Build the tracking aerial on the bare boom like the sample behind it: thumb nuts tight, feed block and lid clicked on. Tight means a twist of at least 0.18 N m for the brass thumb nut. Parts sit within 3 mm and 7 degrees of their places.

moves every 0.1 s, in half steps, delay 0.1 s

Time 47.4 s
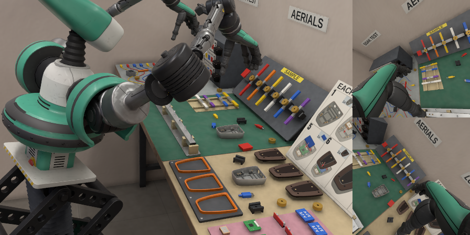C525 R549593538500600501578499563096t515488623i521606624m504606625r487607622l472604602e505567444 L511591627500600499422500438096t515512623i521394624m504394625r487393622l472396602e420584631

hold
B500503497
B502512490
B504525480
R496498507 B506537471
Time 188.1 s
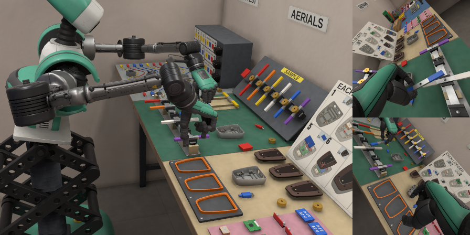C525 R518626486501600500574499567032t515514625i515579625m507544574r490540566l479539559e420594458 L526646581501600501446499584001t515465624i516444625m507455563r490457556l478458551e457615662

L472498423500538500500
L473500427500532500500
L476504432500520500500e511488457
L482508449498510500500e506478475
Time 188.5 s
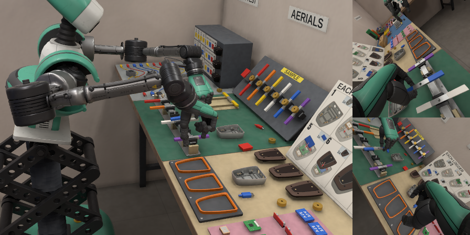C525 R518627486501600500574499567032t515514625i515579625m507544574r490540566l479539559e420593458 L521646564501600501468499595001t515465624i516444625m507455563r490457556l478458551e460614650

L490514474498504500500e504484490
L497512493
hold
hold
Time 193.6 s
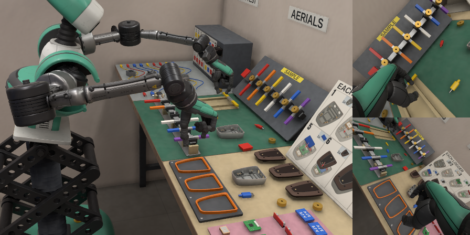C525 R518626486501600500574499567032t515514625i515579625m507544574r490540566l479539559e420594458 L554651639499600498400499498009t515471624i515436626m506457574r490460566l478461559e452601672

L534520578500466498500
L527526563500476500500
L517528537
L508526515
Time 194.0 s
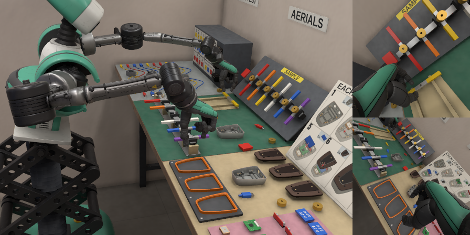C525 R518626486501600500574499567032t515514625i515579625m507544574r490540566l479539559e420594458 L561656656499600498404499472009t515471624i515436626m506457574r490460566l478461559e455604667

L501516504502500498500
hold
hold
hold
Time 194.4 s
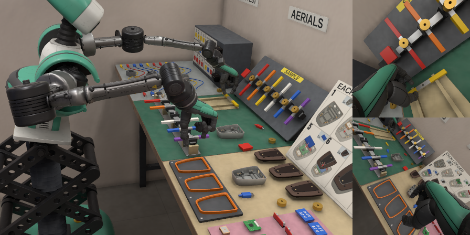C525 R518626486501600500574499567032t515514625i515579625m507544574r490540566l479539559e420594458 L563660658499600499404499471009t515471624i515436626m506457574r490460566l478461559e455606666

hold
L502502500
L502506500
L500512498
L500516500
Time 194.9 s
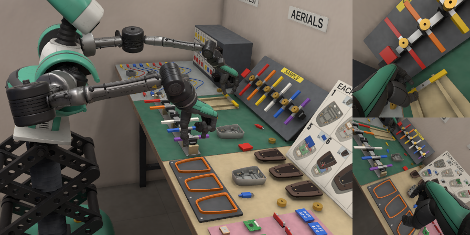C525 R518626486501600500574499567032t515514625i515579625m507544574r490540566l479539559e420594458 L563660659499600499404499471009t515471624i515436626m506457574r490460566l478461559e455606666

L500518500
L500518500
L498512500
L498506500
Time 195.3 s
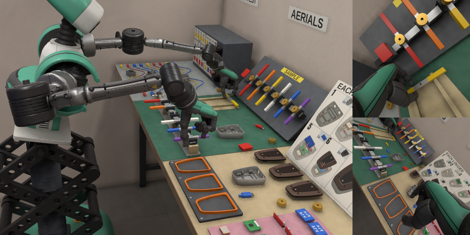C525 R518626486501600500574499567032t515514625i515579625m507544574r490540566l479539559e420594458 L563664658499600499404499471009t515471624i515436626m506457574r490460566l478461559e456608666

hold
L500500500
hold
hold
Lt500497500i501504500
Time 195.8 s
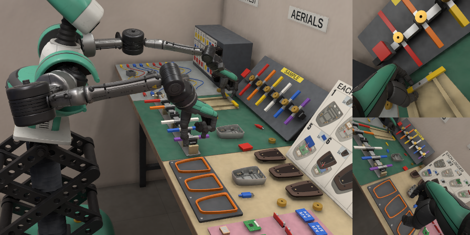C525 R518626486501600500574499567032t515514625i515579625m507544574r490540566l479539559e420594458 L563665658499600499404499471009t515471624i515436626m506457574r490460566l478461559e456608666

Lt500495500i501506500
Li501506500
Lt499496500i500506500
Lt499496500i500506500
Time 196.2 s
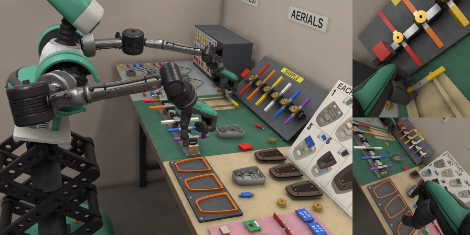C525 R518626486501600500574499567032t515514625i515579625m507544574r490540566l479539559e420594458 L563665658499600499404499471002t515467624i516441626m506457574r490460566l478461559e456608666

Lt500495498i501507497r500500499
Lt501488496i502512495m500500497r500500497l501499498
Lt502483493i503517492
L500496500i503515494m500500497r500500497l501499497
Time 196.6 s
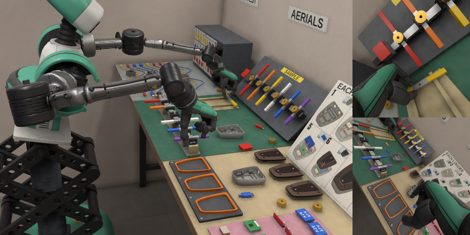C525 R518627486501600500574499567032t515514625i515579625m507544574r490540566l479539559e420594458 L563665658499600499404499471001t515466624i516444625m506457572r490460564l479460558e456608666

L498478500t502483494i503516493m500500497r500500497
L497460495500502500500m500500497r500500497l500500498
L485450481500510500500m500500497r500500497l500500498
L471454465500520500500e478468537
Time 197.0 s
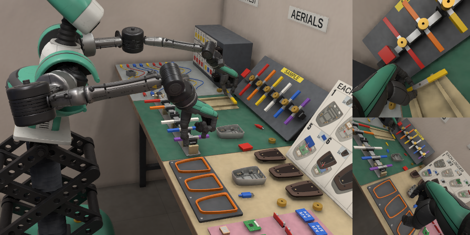C525 R518626486501600500574499567032t515514625i515579625m507544574r490540566l479539559e420594458 L562659657500600499404499472000t515465624i516444625m506456569r490460561l479460555e455607666

L462462456500530500500i503516494m500500497r500499497l500499498e473470542
L459474451500536500500
L457480449500538502500
L458484447500538502500t503484495i501517493m500499498r500499498l500499498
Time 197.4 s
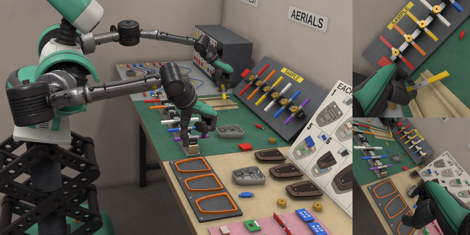C525 R518626486501600500574499567032t515514625i515579625m507544574r490540566l479539559e420594458 L554652648500600500400500494000t515465624i518443626m506456565r490459558l478459553e450601675

L458486447500538502500
L458486447500538500500
L458490447500540500500m500499499r499499499
L458490447500540502500e490500513
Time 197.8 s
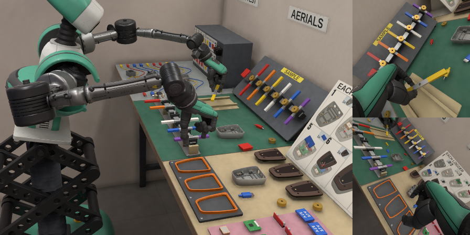C525 R518627486501600500574499567032t515514625i515579625m507544574r490540566l479539559e420594458 L545649637500600501403500522000t515465624i516444625m506455564r490458556l478458551e446601680

L458492447500538502500e493496509
L458492447500538500500
L456492447500538500500
L455494449500538502500
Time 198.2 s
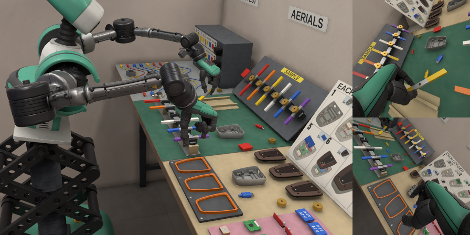C525 R518627486501600500574499567032t515514625i515579625m507544574r490540566l479539559e420594458 L536647625501600501413500549001t515465624i516444625m506455563r490458556l478458551e444601683

L458494447500538502500
L458496447500538502500
L456496445500538500500
L456496447500538500500e505502495
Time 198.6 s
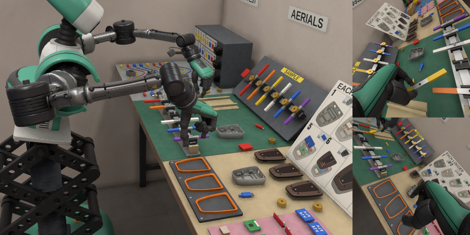C525 R518626486501600500574499567032t515514625i515579625m507544574r490540566l479539559e420594458 L527646614501600502430499572001t515465624i516444625m506455563r490458556l478458551e444603683

L456496447500538500500
L458498447500538500500
L458500447500538500500
L458500447500536502500
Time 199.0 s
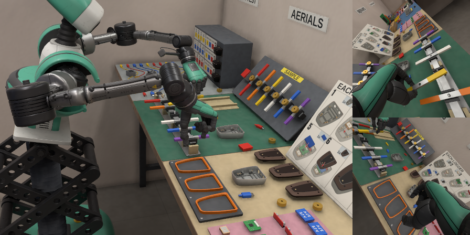C525 R518626486501600500574499567032t515514625i515579625m507544574r490540566l479539559e420594458 L518646603502600502453499588001t515465624i516444625m506455563r490458556l478458551e446604681

L457502449500528502500
L461506453500518500500e508500489
L474512470498510500500e503500494
L488514486
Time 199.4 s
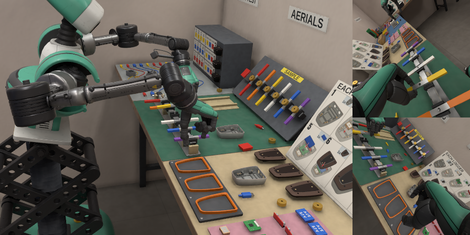C525 R518626486501600500574499567032t515514625i515579625m507544574r490540566l479539559e420594458 L509647592502600501470499595001t515465624i516444625m506455563r490458556l478458551e448605678

L496512497
hold
hold
hold
hold
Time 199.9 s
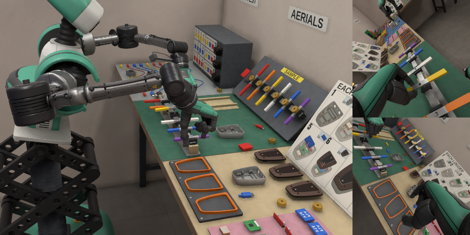C525 R518627486501600500574499567032t515514625i515579625m507544574r490540566l479539559e420593458 L508649591502600501471500596001t515465624i516444625m506455563r490458556l478458551e448606678

hold
L500500500500498500500
L500504500498492502500
L500506500495492503500t504483494r500499500
L500506500498496502500
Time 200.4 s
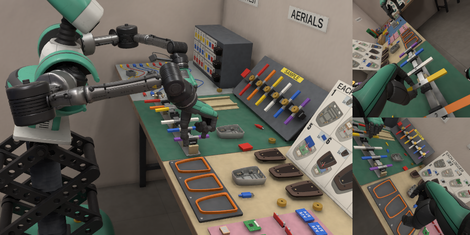C525 R518627486501600500574499567032t515514625i515579625m507544574r490540566l479539559e420593458 L508649591501600499467501595001t515465624i516444625m506455563r490458556l478458551e448606678

L500506500
L500506500
L500504500
L500504500
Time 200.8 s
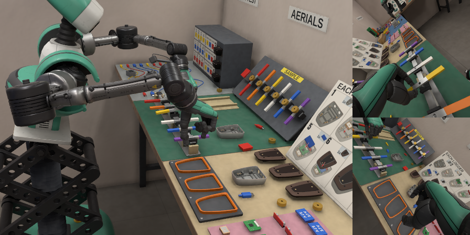C525 R518626486501600500574499567032t515514625i515579625m507544574r490540566l479539559e420593458 L509651591501600499467501594001t517465624i516444625m506455563r490457556l478458551e448607679

L500506500
L500508500t501483494
L500510500
L498510500
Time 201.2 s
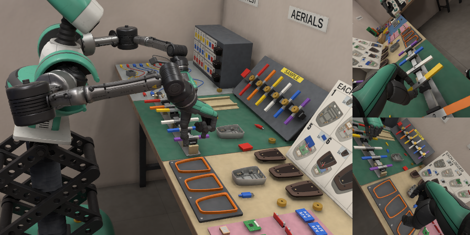C525 R518626486501600500574499567032t515514625i515579625m507544574r490540566l479539559e420593458 L509652591501600499467501594001t517465624i516444625m506455563r490457556l478458551e448608679

L498510500
L500496500
hold
hold
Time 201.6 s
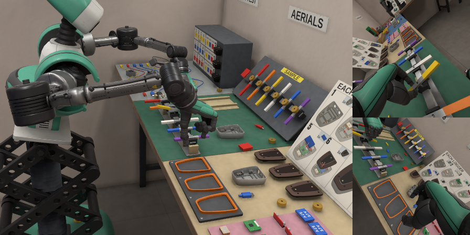C525 R518627486501600500574499567032t515514625i515579625m507544574r490540566l479539559e420594458 L509652591501600499467501594001t516465624i516444625m506455563r490457556l478458551e448608679

hold
hold
hold
L498498502
L498494502500500498500
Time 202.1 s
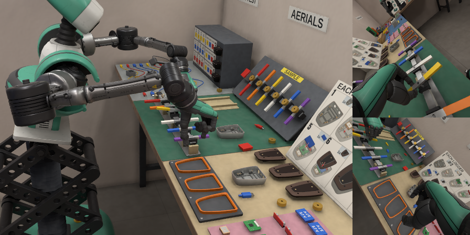C525 R518626486501600500574499567032t515514625i515579625m507544574r490540566l479539559e420593458 L509652591501600499467501594001t516465624i516444625m506455563r490457556l478458551e448608679

L498492500504504488500
L496492499508508477500
L492494499509512469500
L492494499509512471500
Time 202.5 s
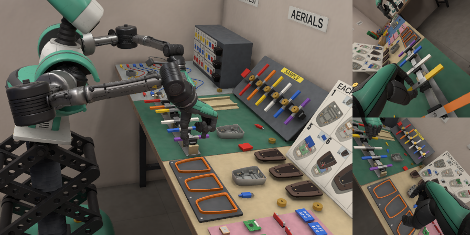C525 R518627486501600500574499567032t515514625i515579625m507544574r490540566l479539559e420593458 L508651591512599502470501596001t516465624i516444625m506455563r490457556l478458551e447607680

L496496499505506483500
hold
hold
L500498500500500500500
L500496500
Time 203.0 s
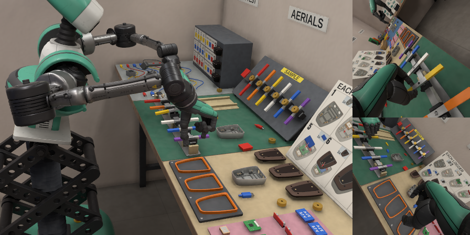C525 R518627486501600500574499567032t515514625i515579625m507544574r490540566l479539559e420593458 L508650591523597504474502597001t516465624i516444625m506455563r490457556l478458551e445606682

L500494500
L502496500496500510500
L504498501496500516500
L502502500496500512500
